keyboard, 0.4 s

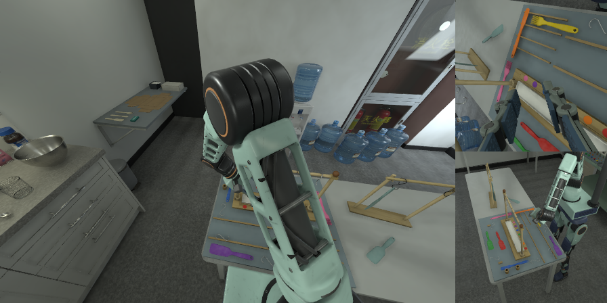R 146 567 345, 71 70 -13, -66 58 -47, 34. Base. Camera 1599, 0 67 74, 100 0 0

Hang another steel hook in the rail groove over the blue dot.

> a68 f74 w26 i11 e13 j11
